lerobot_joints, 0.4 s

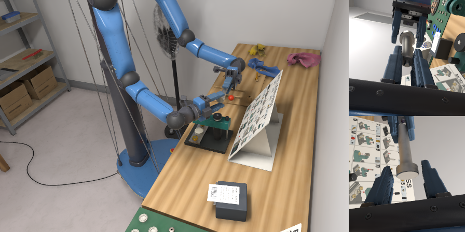R joints 25 2 83 91 -79 -5, 540 -185 1048, 58 81 1, -1 0 100, 48. L joints -11 21 58 92 -79 -11, 540 -99 1050, 0 -100 -1, 0 1 -100, 19. Torso joints 809. Base. Camera 802 -1102 1717, -37 70 -61, 91 40 -10
{"right_j1.pos": 24.7, "right_j2.pos": 2.0, "right_j3.pos": 82.9, "right_j4.pos": 91.5, "right_j5.pos": -79.3, "right_j6.pos": -5.5, "right_grip.pos": 51, "left_j1.pos": -11.2, "left_j2.pos": 20.9, "left_j3.pos": 58.3, "left_j4.pos": 91.8, "left_j5.pos": -79.1, "left_j6.pos": -11.0, "left_grip.pos": 20, "t1.pos": 809.3, "forward.pos": 0.0, "left.pos": 0.0, "turn_left.pos": 0.0}

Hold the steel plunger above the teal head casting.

{"right_j1.pos": 24.6, "right_j2.pos": 2.0, "right_j3.pos": 82.8, "right_j4.pos": 91.6, "right_j5.pos": -79.2, "right_j6.pos": -5.6, "right_grip.pos": 0, "left_j1.pos": -11.2, "left_j2.pos": 20.9, "left_j3.pos": 58.2, "left_j4.pos": 92.2, "left_j5.pos": -79.2, "left_j6.pos": -11.2, "left_grip.pos": 0, "t1.pos": 809.4, "forward.pos": 0.0, "left.pos": 0.0, "turn_left.pos": 0.0}
